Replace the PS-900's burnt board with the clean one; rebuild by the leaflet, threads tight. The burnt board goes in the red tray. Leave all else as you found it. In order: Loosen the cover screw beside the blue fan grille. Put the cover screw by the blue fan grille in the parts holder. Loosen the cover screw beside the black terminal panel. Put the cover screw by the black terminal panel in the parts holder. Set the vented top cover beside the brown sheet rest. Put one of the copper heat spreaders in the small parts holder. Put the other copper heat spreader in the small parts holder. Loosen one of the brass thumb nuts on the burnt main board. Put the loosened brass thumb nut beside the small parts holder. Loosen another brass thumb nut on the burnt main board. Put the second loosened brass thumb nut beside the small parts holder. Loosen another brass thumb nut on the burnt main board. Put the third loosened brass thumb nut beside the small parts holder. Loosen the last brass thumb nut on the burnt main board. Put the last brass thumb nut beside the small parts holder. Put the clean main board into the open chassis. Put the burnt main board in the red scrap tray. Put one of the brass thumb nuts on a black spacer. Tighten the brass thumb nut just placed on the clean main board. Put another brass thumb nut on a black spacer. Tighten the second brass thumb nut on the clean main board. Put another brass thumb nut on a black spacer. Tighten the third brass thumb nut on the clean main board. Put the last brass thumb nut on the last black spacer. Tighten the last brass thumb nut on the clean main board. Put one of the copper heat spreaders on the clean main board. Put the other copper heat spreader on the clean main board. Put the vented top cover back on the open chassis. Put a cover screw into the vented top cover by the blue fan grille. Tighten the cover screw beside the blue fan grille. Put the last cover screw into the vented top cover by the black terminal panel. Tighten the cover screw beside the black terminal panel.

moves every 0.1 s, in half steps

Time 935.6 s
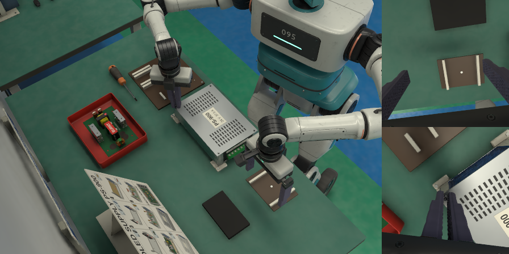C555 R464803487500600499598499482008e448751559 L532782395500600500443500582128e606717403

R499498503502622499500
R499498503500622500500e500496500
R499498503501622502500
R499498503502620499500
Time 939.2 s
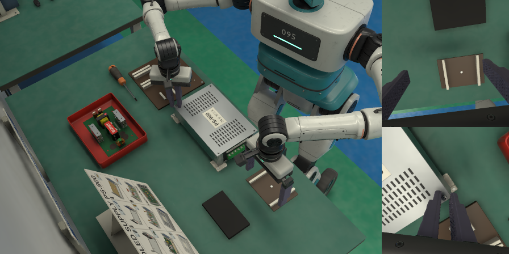C555 R464803487500600500401500514015e448749559 L532782396500600500443500582128e606717403

R500500500500474500500
hold
hold
hold
hold
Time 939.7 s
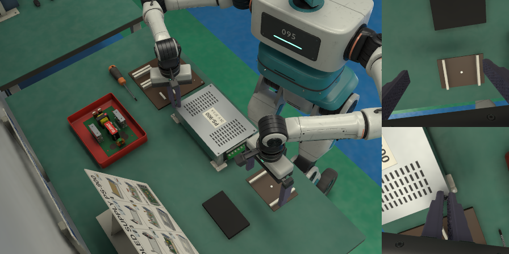C555 R464803487501600500400501493008e448749559 L532782396500600500443500582128e606717403

hold
R498500501499550503500
R498500501499600503500
R498500501500618500500
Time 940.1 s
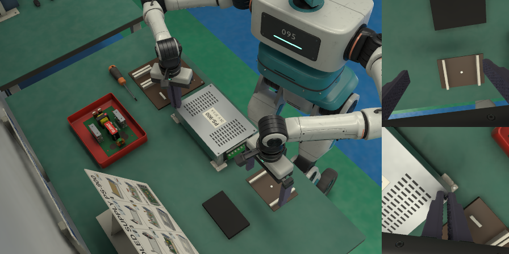C555 R464803487500600500408500539008e448749559 L532782396500600500443500582128e606717403

R498500501500620500500
R498500501500622500500
R498500501500620500500e500498500
R496500502500620500500
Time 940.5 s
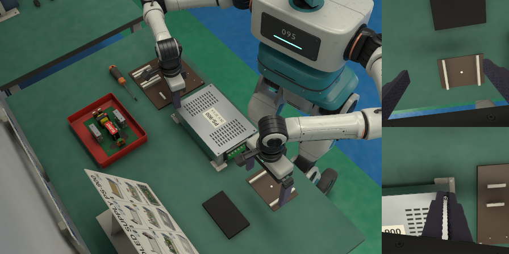C555 R464803487500600500463500593008e448750559 L532782395500600500443500582128e606717403

R496500502500620500500
R496500502500620500500
R496500502500622500500
R496500502502622499500
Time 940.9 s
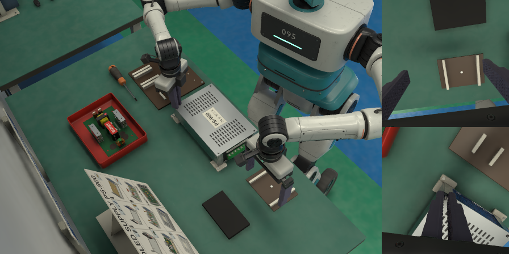C555 R464803487500600499550500587008e448750559 L532782395500600500443500582128e606717403

R496500502502620499500e499496498
R496500502501620502500
R497500504501620502500
R497500504501620502500
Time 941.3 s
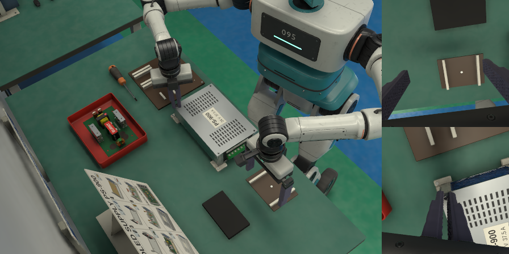C555 R464803487500600500599500515008e448750559 L532782395500600500443500582128e606717403

R497500504500620500500
R497500504500620500500
R499500503502622499500
R499500503502622499500
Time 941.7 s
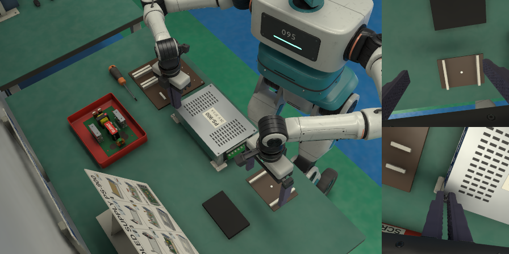C555 R464803487500600499565499424008e448752559 L532782396500600500443500582128e606717403

R499500503502620499500
R499500503503618501500
R499500503503620501500e499496498
R499500503500620500500
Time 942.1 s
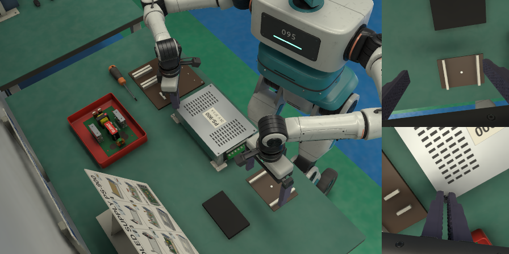C555 R464803487500600500480500402008e448752559 L532782396500600500443500582128e606717403

R499500503500618500500
R498500501500618500500
R498498501502604499510
R498498501502520499507
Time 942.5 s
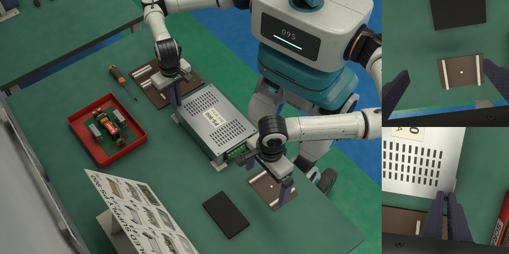C555 R464803487500600500419500442008e449753559 L532782396500600500443500582128e606717403

R498498501501430502500
R498498501501388502500
R500500500500380500500
R502502499500380500500
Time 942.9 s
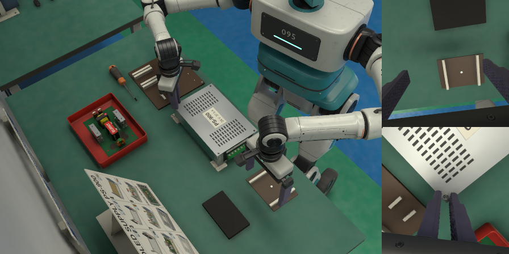C555 R464803487500600500486500401015e449752558 L532782396500600500443500582128e606717403

R502500499500380500500
R500500500500380500500
R500500500500382500500e498490505
R500500500500382500500
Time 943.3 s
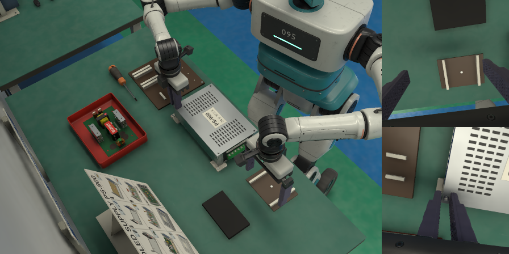C555 R464803487500600500569500427015e448751559 L532782396500600500443500582128e606717403

R500498500500380500500
R500500500500380500500
R500500500500382500500
R500500500500382500500
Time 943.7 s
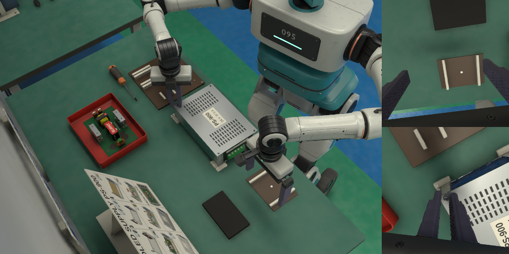C555 R464803487500600500600500497015e448751559 L532782396500600500443500582128e606717403

R500500500500380500500
R500500500500380500500
R500500500500382500500
R500500500500382500500
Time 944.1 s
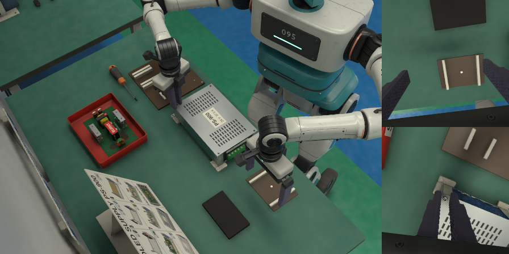C555 R464803487500600500556500583015e448751559 L532782396500600500443500582128e606717403

R500500500500380500500
R500500500500380500500e499488498
R500500500500382500500
R500500500500382500500
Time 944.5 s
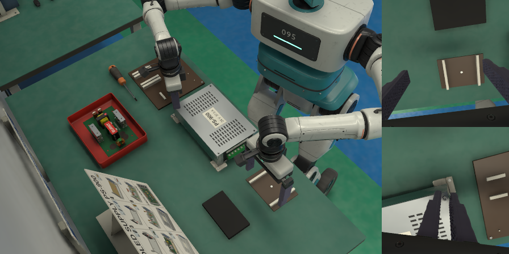C555 R464803487500600499480501598015e448749559 L532782396500600500443500582128e606717403

R500500500500380500500
R500500500501380502500
R500500500501382502500
R500500500500382500500
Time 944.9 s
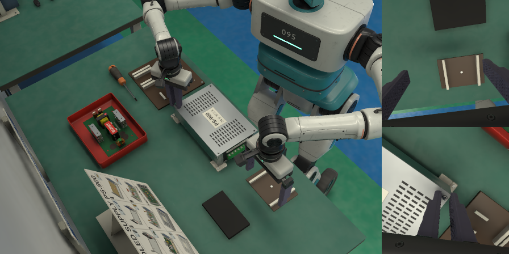C555 R464803487500600500406500535015e448749559 L532782396500600500443500582128e606717403

R500500500500388500485
R500500500500430500500
R500500500501474502500
hold
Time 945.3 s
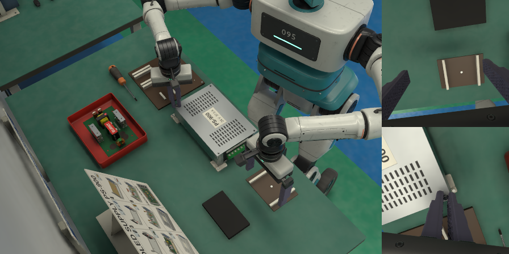C555 R464803487500600500400500493008e448749559 L532782396500600500443500582128e606717403

R497500499500500500500
hold
hold
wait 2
R497500499500552500500
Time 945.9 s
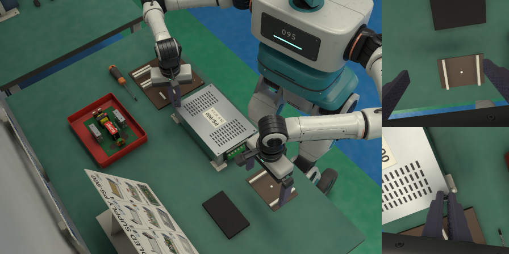C555 R464803487500600500400500493008e448749559 L532782396500600500443500582128e606717403

R497500499500602500500
R497500499500618500500
R497500499501620502500e499494498
R497500499501622502500
